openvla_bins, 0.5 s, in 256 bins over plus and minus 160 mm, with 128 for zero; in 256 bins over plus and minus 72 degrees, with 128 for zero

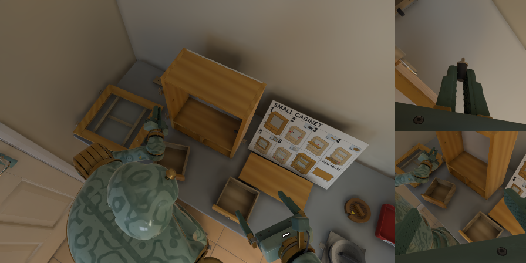R 161 188 606, -29 -45 85, 92 -38 11, 110. L -186 -103 1125, -4 -88 47, -59 -36 -72, 10. Base. Camera 1181, -1 -42 -91

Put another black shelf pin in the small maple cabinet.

128 128 128 128 128 128 255 207 139 90 133 104 128 1 128 128 128
